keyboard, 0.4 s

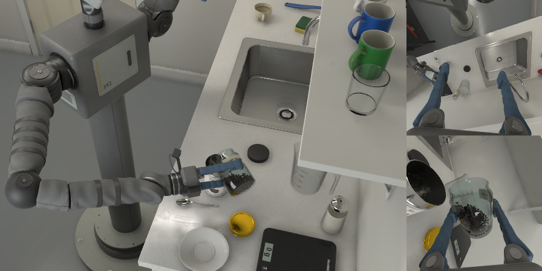R 111 1102 872, 96 4 26, 9 -98 -15, 84. L 54 738 1283, 0 100 0, 65 0 76, 124. Camera 1276, 1 73 68, 100 -2 0

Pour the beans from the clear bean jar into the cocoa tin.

R> a6 r6 w7 k13 l7 x10
